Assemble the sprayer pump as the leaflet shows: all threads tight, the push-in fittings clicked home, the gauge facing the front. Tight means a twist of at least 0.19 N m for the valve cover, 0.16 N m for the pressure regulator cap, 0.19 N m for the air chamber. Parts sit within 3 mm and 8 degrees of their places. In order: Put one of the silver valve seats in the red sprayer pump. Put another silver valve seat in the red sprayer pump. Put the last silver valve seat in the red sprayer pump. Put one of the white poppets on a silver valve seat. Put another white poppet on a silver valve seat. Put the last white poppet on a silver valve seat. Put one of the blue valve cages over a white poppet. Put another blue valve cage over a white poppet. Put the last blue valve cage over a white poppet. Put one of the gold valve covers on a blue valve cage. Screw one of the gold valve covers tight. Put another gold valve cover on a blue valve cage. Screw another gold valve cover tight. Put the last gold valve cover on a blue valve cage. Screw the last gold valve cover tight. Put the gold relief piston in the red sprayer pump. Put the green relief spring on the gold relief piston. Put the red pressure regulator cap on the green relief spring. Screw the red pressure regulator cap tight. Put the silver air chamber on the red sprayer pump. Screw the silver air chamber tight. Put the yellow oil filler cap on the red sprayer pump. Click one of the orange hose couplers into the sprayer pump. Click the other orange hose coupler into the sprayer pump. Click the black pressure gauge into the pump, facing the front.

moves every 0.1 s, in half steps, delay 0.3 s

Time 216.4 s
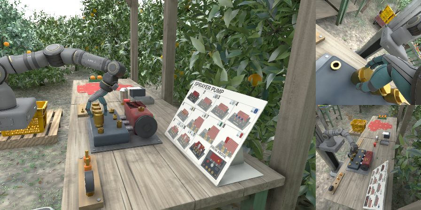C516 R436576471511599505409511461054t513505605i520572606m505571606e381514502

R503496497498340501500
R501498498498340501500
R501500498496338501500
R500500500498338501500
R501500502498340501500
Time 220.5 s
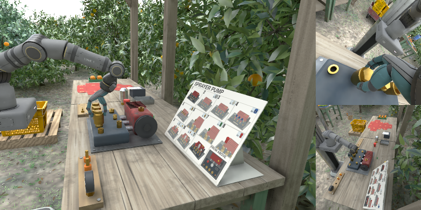C516 R436575471510599500401510502042t513510605i520564606m505564606e383506463

Rt501516498i499492498m500491497
Rt501526495i498487497m499486496
Rt501520497i499489498m500489497
R500498500499516498500t501518497
R500498500499546498500
R502498501499584498500t502519496
R502498501501616498500t503522496i498489498m499489497
R502498501501640498500t503524494i498487497m499487496
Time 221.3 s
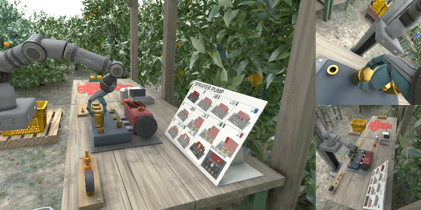C516 R436575471510599499401510509037t512512605i521562605m506562605e383506462

R502498501502652499500t503526494i497486497m499486496
R504498501500656500500
R504498501500658500500
R504496499500658500500
R504498499502660499500
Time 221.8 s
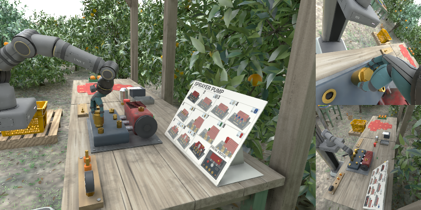C516 R436576472506599491446511583037t512513605i520562605m504562605e377500454

R503498497502660499500
R503498497500660500500
R503498495498658501500
R501498496498656501500
R498498494498648499500
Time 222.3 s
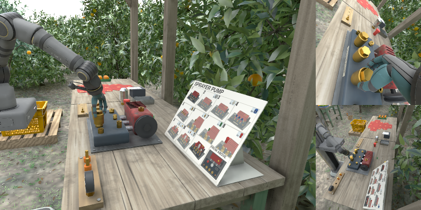C516 R437576472494599491549511587037t513512605i520562605m504561605e363485454

R498498494499634498500
R497498497499622498500
R497498497499614498500e493496622
R498498499499610498500
R498498499498612501500
